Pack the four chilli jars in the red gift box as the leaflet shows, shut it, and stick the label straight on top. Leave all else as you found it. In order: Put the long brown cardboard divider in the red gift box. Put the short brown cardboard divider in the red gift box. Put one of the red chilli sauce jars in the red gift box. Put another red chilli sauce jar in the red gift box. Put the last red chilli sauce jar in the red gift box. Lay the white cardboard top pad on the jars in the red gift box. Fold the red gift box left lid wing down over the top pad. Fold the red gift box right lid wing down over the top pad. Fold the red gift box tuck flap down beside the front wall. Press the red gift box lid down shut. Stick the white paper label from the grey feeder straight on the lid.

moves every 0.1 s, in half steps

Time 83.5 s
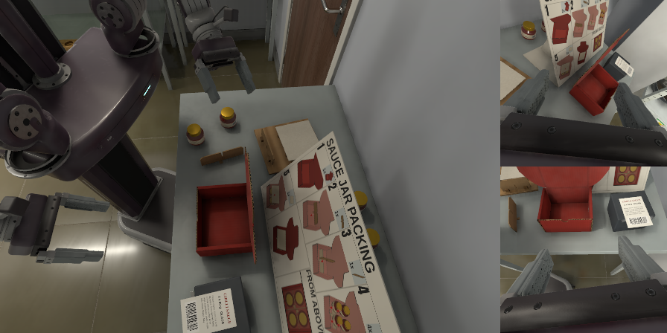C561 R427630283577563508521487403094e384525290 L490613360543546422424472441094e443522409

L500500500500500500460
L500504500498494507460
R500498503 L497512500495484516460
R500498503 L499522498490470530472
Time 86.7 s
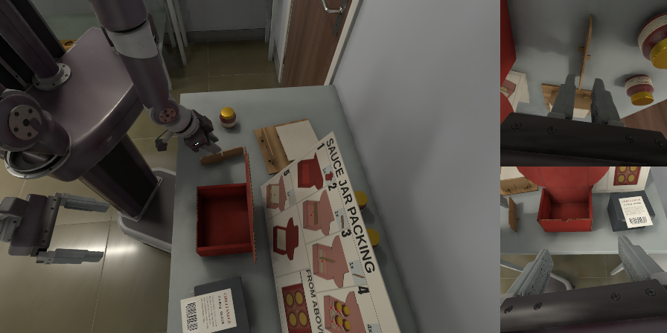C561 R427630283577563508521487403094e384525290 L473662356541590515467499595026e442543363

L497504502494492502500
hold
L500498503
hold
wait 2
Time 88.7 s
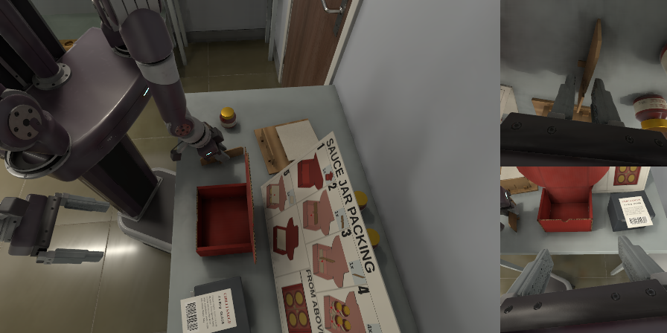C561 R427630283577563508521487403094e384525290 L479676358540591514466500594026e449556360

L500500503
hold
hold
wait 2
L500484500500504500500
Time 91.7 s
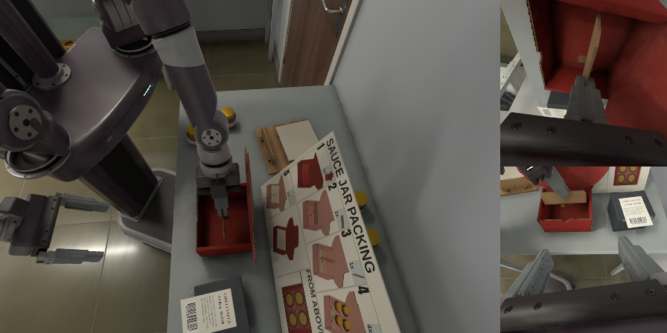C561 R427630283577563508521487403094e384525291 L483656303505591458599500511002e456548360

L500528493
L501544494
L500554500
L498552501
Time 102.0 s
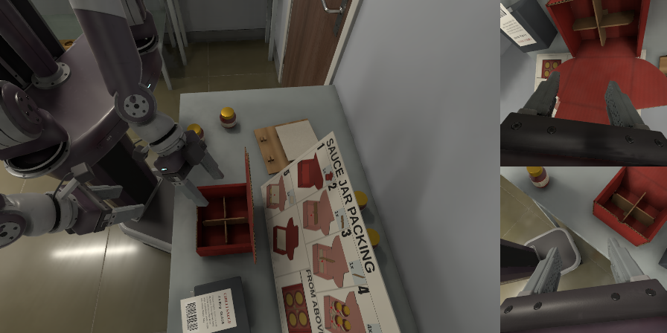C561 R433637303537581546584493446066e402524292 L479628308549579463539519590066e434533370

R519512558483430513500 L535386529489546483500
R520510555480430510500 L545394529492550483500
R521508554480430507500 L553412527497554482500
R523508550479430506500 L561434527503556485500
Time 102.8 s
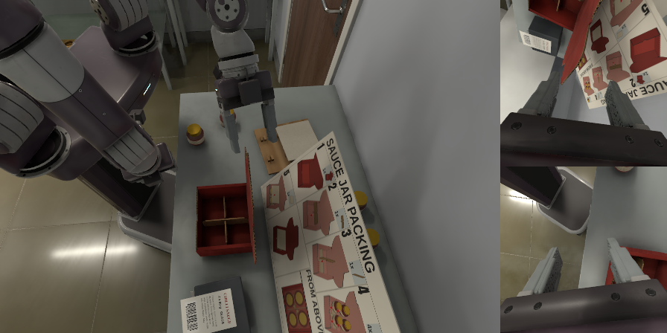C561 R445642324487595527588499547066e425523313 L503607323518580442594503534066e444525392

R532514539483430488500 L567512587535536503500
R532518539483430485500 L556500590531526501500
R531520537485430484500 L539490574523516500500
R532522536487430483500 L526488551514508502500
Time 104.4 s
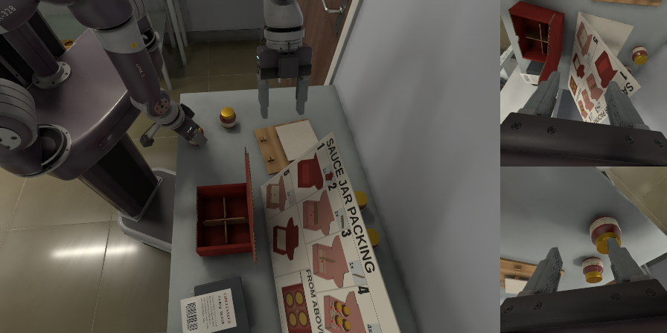C561 R456661367521594529417501556066e435538345 L516606342507591459599500516066e455526393

R466480564517456492500
R474484545512472496500
R484490522507486500500
hold
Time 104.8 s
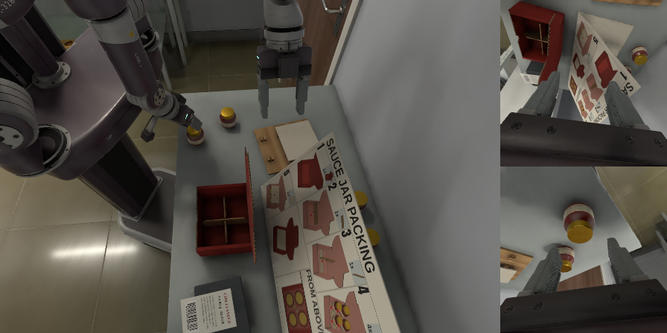C561 R452658375517591539408500540066e433537348 L516606342507591459599500516066e455526393

hold
hold
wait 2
R497498500 L496498498
hold
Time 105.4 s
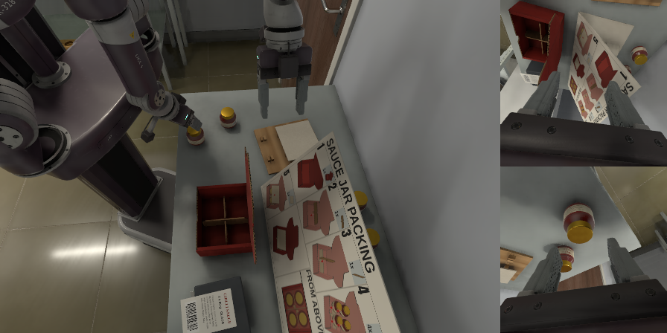C561 R452658375516591539408499540066e433537348 L516606342507591459599500516066e455526393

R497498500 L496498498
hold
hold
R503514508499500498500
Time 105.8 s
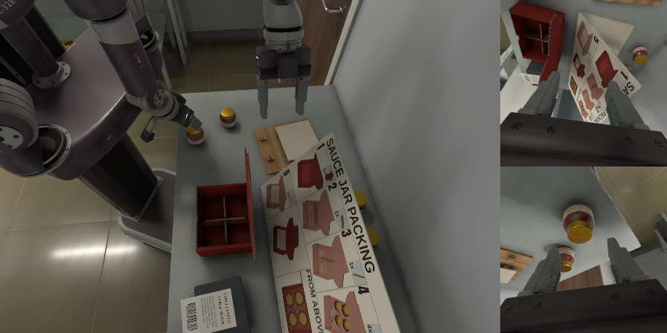C561 R452658375517591539409500540066e433537348 L515606341507591459599500516066e455526393

R511528514
R512538516
R509540516
R507538512
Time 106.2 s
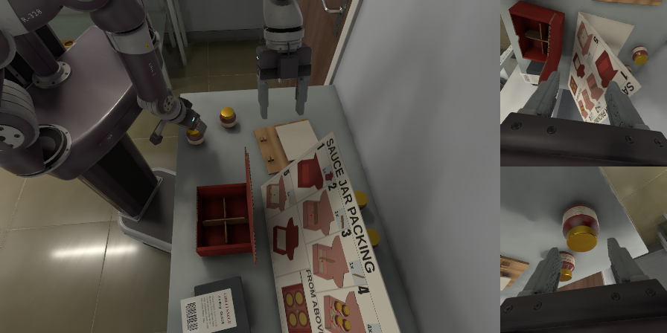C561 R455667379517591538408500540066e437544352 L516606341507591459599500516066e455526393

R503528510
R499514506
hold
hold
R499498498502500499460
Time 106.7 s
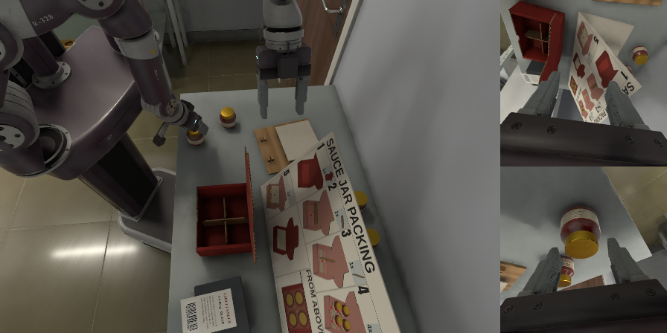C561 R455670380517591538408500540066e438548354 L515606341507591459599500516066e455526393

R499500498500500500460
R499500498500500500460
R498500501500500500490
R498500501500500500490
R497500500500500500490
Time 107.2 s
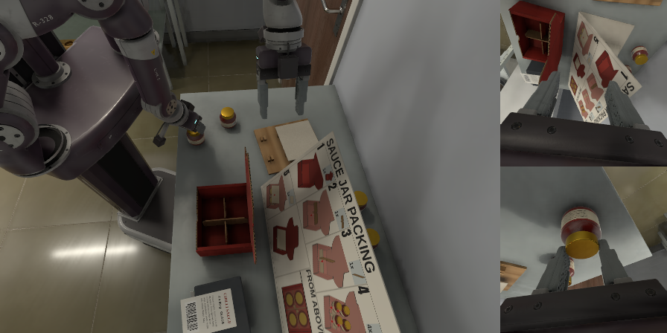C561 R455670380517591539408500540043e439548354 L515606341507591459599500516066e455526393

hold
hold
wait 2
R499486498503504498500
R504470495506508498500
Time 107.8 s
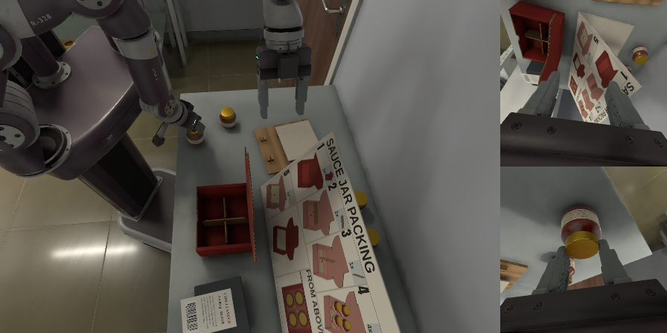C561 R455668379519590540409500542043e438548353 L516606341507591459599500516066e455526393

R516460478510520497500
R529456455515530496500
R544450429510540497500
R553444412503546498500
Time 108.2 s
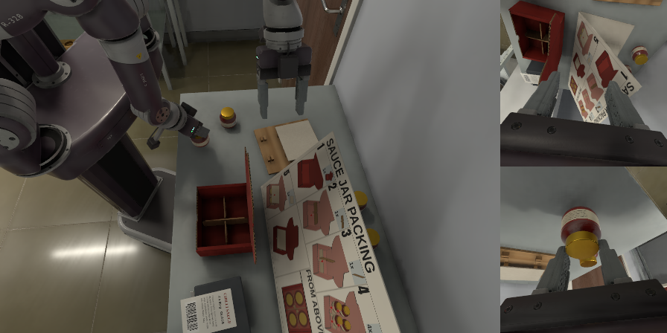C561 R463658368529586541422498562043e438541343 L516606341507591459599500516066e455526393

R556442402497548500500
R555444398496548501500
R556450395494548505500
R556456392494548505500
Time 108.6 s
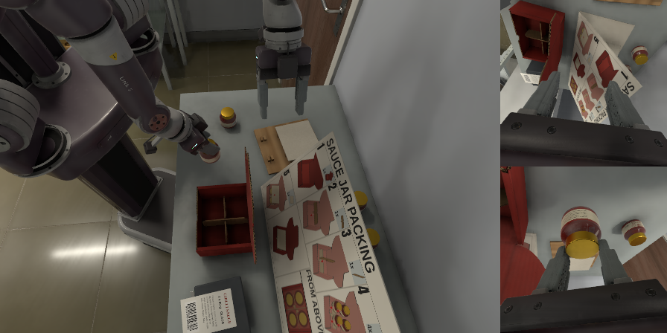C561 R474647346539588526447498585043e433531330 L515606341507591459599500516066e455526393

R555468388494548505500
R556480385494548505500
R554498389494544505500
R548510398495538504500
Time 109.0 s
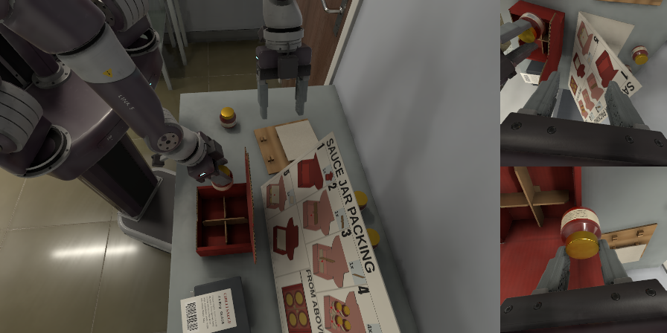C561 R485645322542590511477499597043e435528320 L515606341507591459599500516066e455526393

R537514424496528501500
R524512449497520500500
R512506476
R502500493
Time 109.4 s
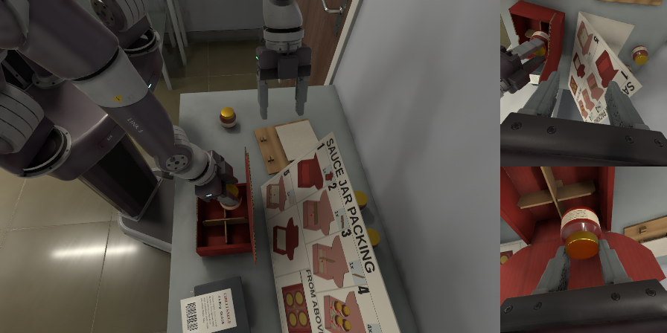C561 R490648313542591505489500599043e438532315 L515606341507591459599500516066e455526393

hold
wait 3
R498498501
R500498503
hold
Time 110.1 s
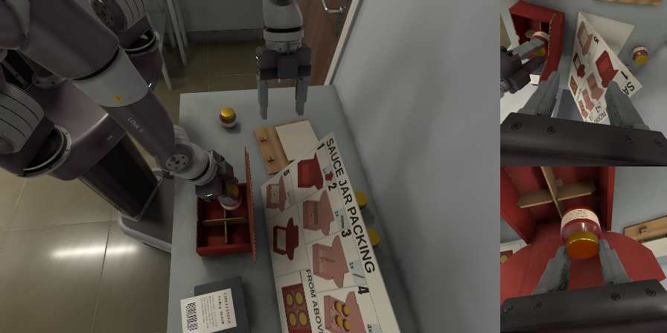C561 R490648313542591505489500599043e438532315 L515606341507591459599500516066e455526393

hold
hold
R506518498
R512538496
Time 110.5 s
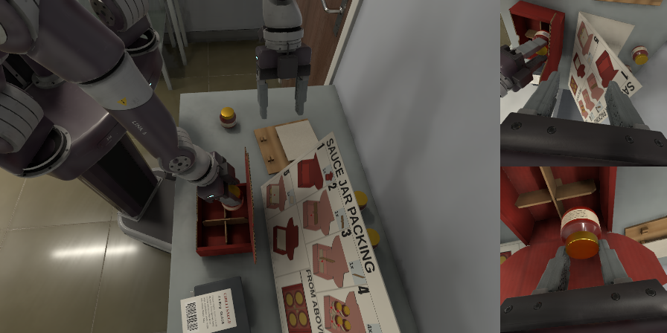C561 R491650313542591505489500599043e440533315 L515606341507591459599500516066e455526393

R512554496
R508560497
R502560499
R497552500
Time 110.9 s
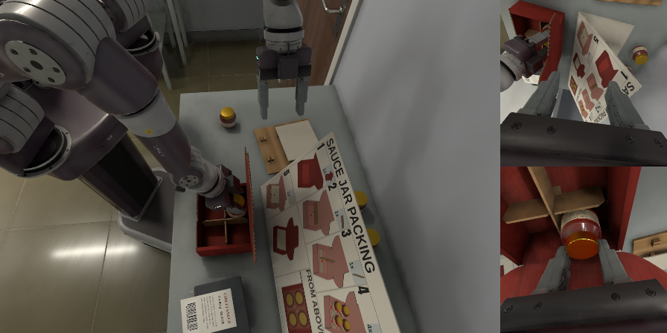C561 R493664312542591505488500599043e447544313 L516606341507591459599500516066e455526393

R496538501
R496528501500502500510
R496514501500502500507
hold
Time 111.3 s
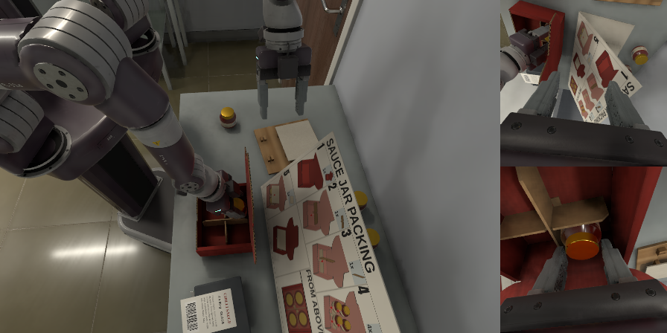C561 R493669312542591504489500599050e449550313 L515606341507591459599500516066e455526393

hold
hold
hold
R496474501
R491450502
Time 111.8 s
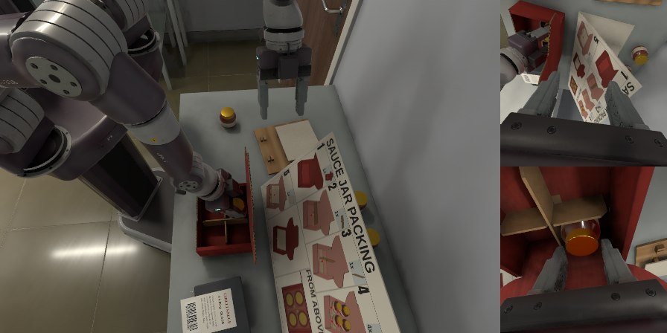C561 R493667312542591504489500599050e448548313 L516606341507591459599500516066e455526393

R487440515500496500500
R483446538500492500500
R480456576501486502500
R475470609502480503516
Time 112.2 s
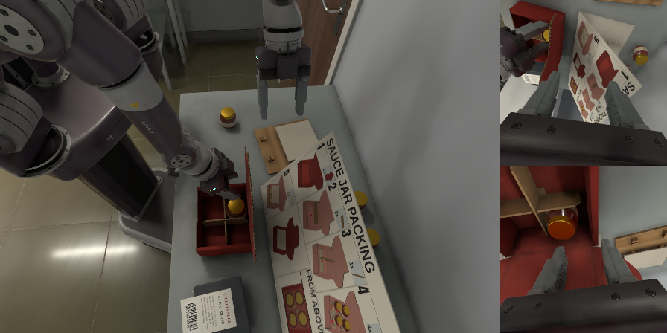C561 R489655323542591508482500598050e442538319 L515606341507591459599500516066e455526393

R473482633501474502500
R472492642501470502500
R471502643502464503500
R472506642504460502500
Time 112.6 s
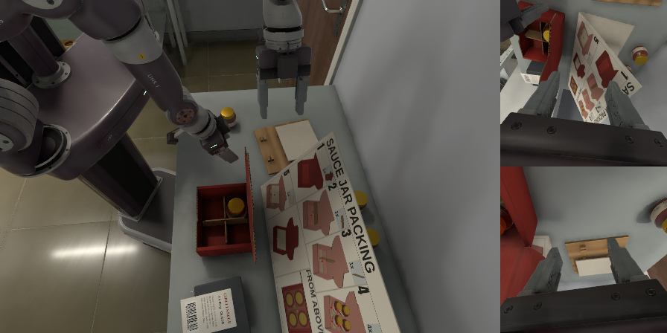C561 R485654352537591517461499592066e438537334 L515606341507591459599500516066e455526393

R472512642503458500500
R472514642503454500500
R471514637502452499500
R470512626502452499500
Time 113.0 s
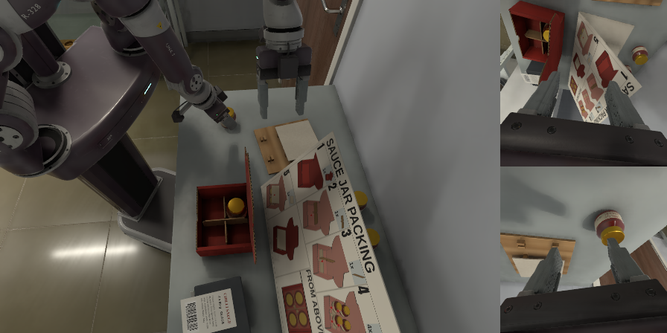C561 R481656378531591526437499577066e438540350 L516606341507591459599500516066e455526393

R477508598502462499500
R483506566502474499500
R488502534502486499500
R494500512502494499500
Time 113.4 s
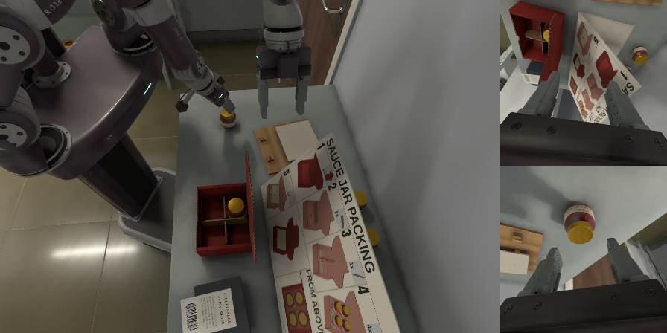C561 R478658394526591532422500563066e438542358 L516606342507591459599500516066e455526393

hold
hold
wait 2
R496498498
hold
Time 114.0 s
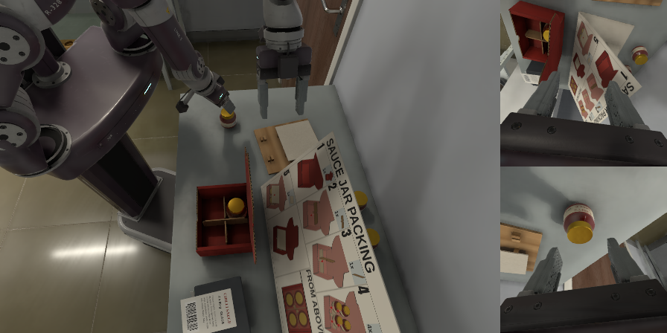C561 R477658394526591533422500563066e438542358 L516606341507591459599500516066e455526393

R498498497
hold
hold
hold
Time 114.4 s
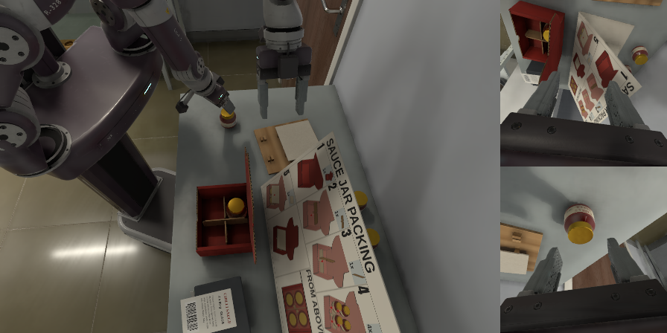C561 R477658393526591533422500563066e438542358 L516606341507591459599500516066e455526393

R506512505
R514528512
R517538512
R514540512
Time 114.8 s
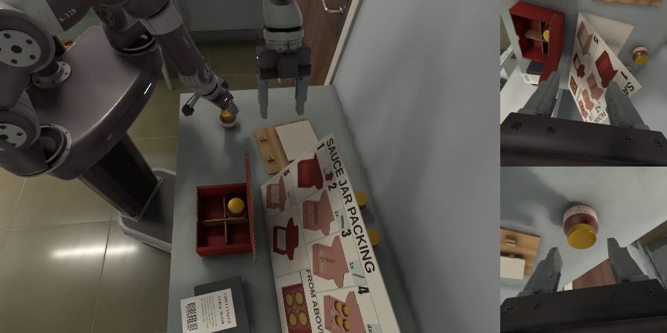C561 R481664396526591533422500563066e441548360 L516606341507591459599500516066e455526393

R510536510
R506528508
R501514504
hold
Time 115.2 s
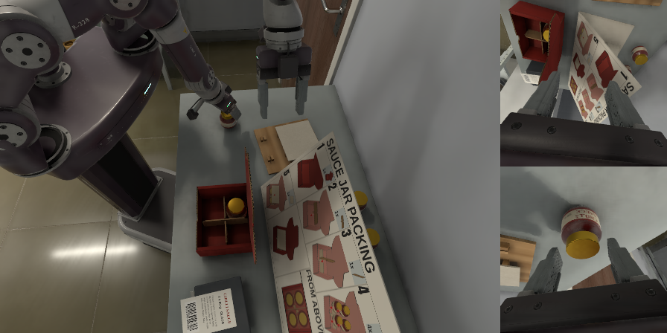C561 R482670397526591533422500563066e444554362 L516606341507591459599500516066e455526393

hold
R499498498500500500460
R499498498500500500460
R499500498500500500460
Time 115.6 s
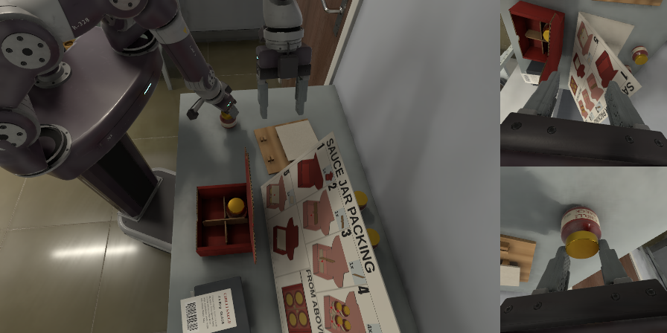C561 R482670397526591533422500563043e444554362 L515606341507591459599500516066e455526393

R497500500502500499490
R497500500500500500490
R497500500500500500490
hold
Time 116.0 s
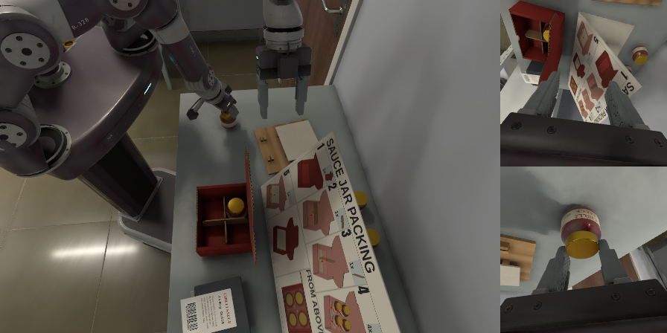C561 R482670397526591533422500563043e444554362 L516606341507591459599500516066e455526393

hold
hold
hold
R498480494500504500500
R497458482498508501500
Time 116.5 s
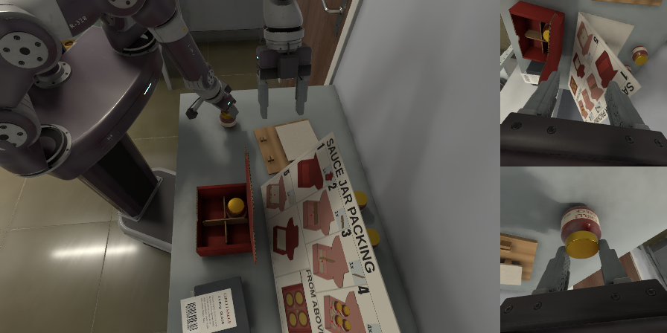C561 R482667396527591532423500564043e443553362 L516606342507591459599500516066e455526393

R496442452498514501500
R494438419500520503500
R495438391500526503500
R495444375498528504500
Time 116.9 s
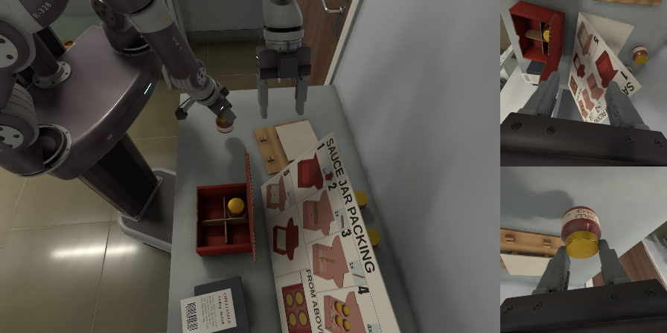C561 R481655378530591528434499575043e440540352 L515606341507591459599500516066e455526393

R498452368497530502500
R501456366498532501500
R503464362498536501500
R507468361498538501500
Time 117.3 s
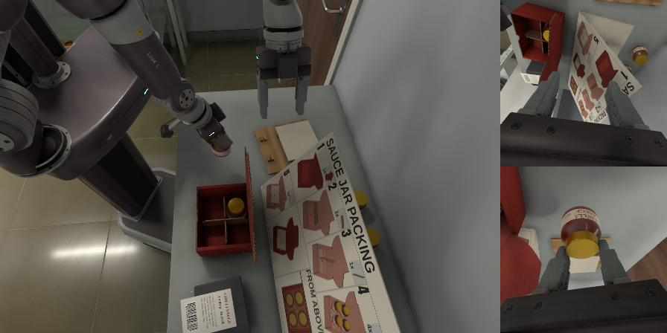C561 R482647350534592520454498589043e436530335 L515606341507591459599500516066e455526393

R512476360497540500500
R516482359497542500500
R519492360499544498500
R525498361498544497500
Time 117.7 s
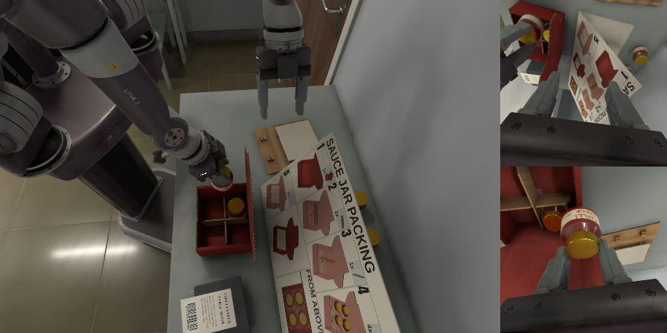C561 R484644324538592510478498598043e436527320 L515606341507591459599500516066e455526393

R531506366496542495500
R534510376496538495500
R529510403498528497500
R520506434498518497500
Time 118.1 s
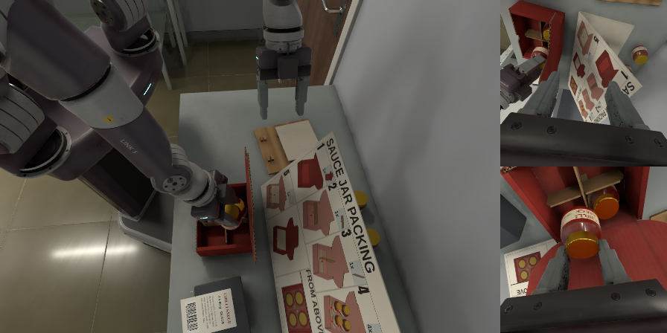C561 R491648298542591499505499600043e439531308 L516606341507591459599500516066e455526393

R510502467
R502498489
hold
hold
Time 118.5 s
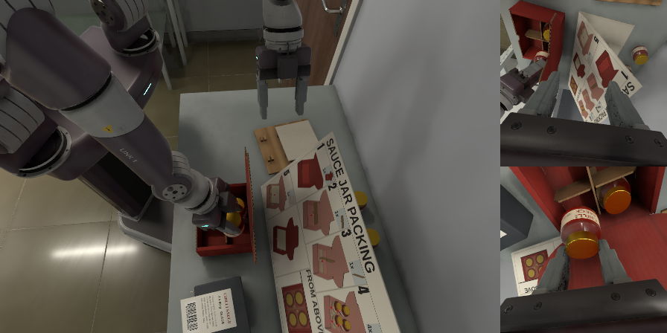C561 R492648295542591497507500600043e439533306 L515606341507591459599500516066e455526393

hold
hold
R500498503
hold
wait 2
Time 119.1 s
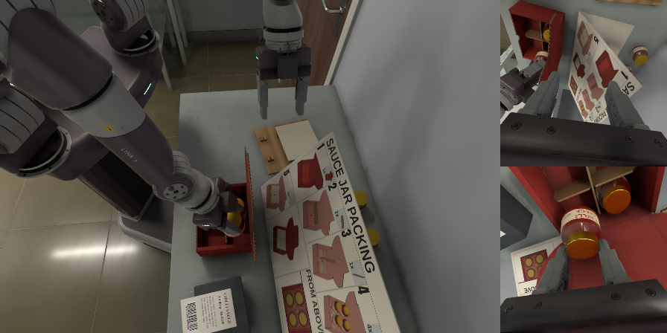C561 R492648295542591497507500600043e439533306 L515606341507591459599500516066e455526393

R504518502
R511540502
R511556502
R506562501
